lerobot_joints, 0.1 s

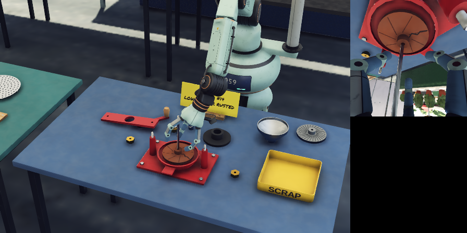R joints -4 47 86 -50 34 32, 640 -60 902, 31 -40 -86, 94 27 21, 74, tips 0 -45 146, 39 22 146, -39 22 147. Torso joints 308. Base. Camera 2041 475 2047, -77 -30 -57, -36 93 0
{"j1.pos": -4.0, "j2.pos": 47.2, "j3.pos": 86.1, "j4.pos": -50.0, "j5.pos": 33.9, "j6.pos": 31.8, "grip.pos": 52, "thumb_x.pos": 0.0, "thumb_y.pos": -44.9, "thumb_z.pos": 146.5, "index_x.pos": 38.7, "index_y.pos": 22.2, "index_z.pos": 146.3, "middle_x.pos": -39.0, "middle_y.pos": 22.4, "middle_z.pos": 146.7, "t1.pos": 308.0, "forward.pos": 0.0, "left.pos": 0.0, "turn_left.pos": 0.0}

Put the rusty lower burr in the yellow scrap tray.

{"j1.pos": -4.0, "j2.pos": 50.7, "j3.pos": 85.6, "j4.pos": -53.6, "j5.pos": 31.8, "j6.pos": 35.8, "grip.pos": 52, "thumb_x.pos": 0.0, "thumb_y.pos": -45.2, "thumb_z.pos": 146.5, "index_x.pos": 38.6, "index_y.pos": 22.7, "index_z.pos": 146.2, "middle_x.pos": -39.3, "middle_y.pos": 22.7, "middle_z.pos": 146.7, "t1.pos": 308.0, "forward.pos": -0.1, "left.pos": 0.0, "turn_left.pos": 0.0}
